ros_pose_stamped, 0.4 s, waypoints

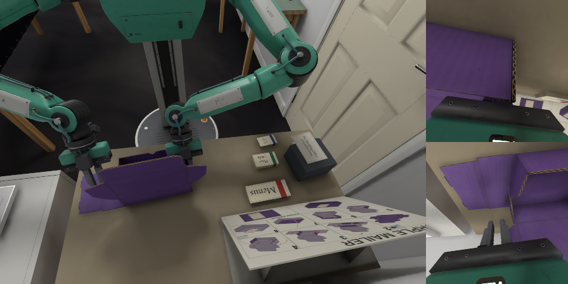R 599 -238 86, 58 5 -81, -11 99 -2, 14. L 591 18 25, 66 2 -75, -3 100 0, 9. Base. Camera 887 5 670, -53 16 -83, 22 98 4
right_pose: {position: {x: 0.5988, y: -0.2379, z: 0.0864}, orientation: {x: -0.056, y: 0.950, z: 0.009, w: 0.306}}
right_gripper: {position: 0.0142}
left_pose: {position: {x: 0.5911, y: 0.0179, z: 0.0245}, orientation: {x: -0.015, y: 0.936, z: 0.005, w: 0.352}}
left_gripper: {position: 0.0094}
base: {forward: 0.0000, left: 0.0000, turn_left: 0.000}

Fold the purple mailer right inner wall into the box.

right_pose: {position: {x: 0.5916, y: -0.3017, z: 0.0747}, orientation: {x: -0.075, y: 0.984, z: 0.007, w: 0.159}}
left_pose: {position: {x: 0.5940, y: 0.0169, z: 0.0100}, orientation: {x: -0.017, y: 0.931, z: 0.004, w: 0.364}}
left_gripper: {position: 0.0073}
base: {forward: 0.0001, left: 0.0001, turn_left: 0.000}
